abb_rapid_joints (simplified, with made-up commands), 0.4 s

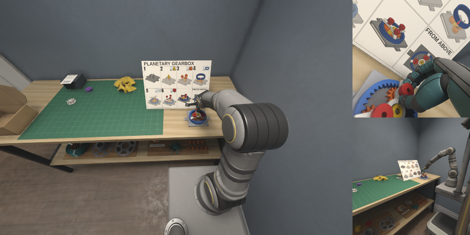R joints -10 9 -9 121 -27 16 39, 500 2 63, 0 2 -100, 97 -23 0, 17, tips 12 25 104, 20 54 105, 6 55 105. Torso joints 450. Base. Camera 15 155 615, 61 -2 -79, -4 -100 0
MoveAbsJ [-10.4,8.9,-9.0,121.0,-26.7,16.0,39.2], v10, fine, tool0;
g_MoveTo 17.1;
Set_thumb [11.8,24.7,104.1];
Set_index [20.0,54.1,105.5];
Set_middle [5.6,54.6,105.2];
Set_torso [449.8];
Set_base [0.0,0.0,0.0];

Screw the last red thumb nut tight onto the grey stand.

MoveAbsJ [-29.5,17.9,-19.3,109.8,-40.9,45.0,94.1], v200, fine, tool0;
g_MoveTo 2.0;
Set_thumb [16.8,46.9,96.1];
Set_index [18.4,40.8,101.2];
Set_middle [4.8,42.3,100.5];
Set_base [0.0,0.1,0.0];
